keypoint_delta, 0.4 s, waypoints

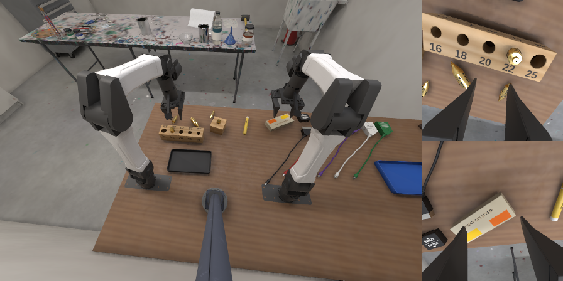R 345 509 458, 1 100 3, -100 1 2, 75. L -167 510 443, 6 100 3, -100 6 3, 44. Camera 1431, 0 85 53, 100 0 0

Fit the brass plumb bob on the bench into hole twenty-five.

L542534573525497438506497490
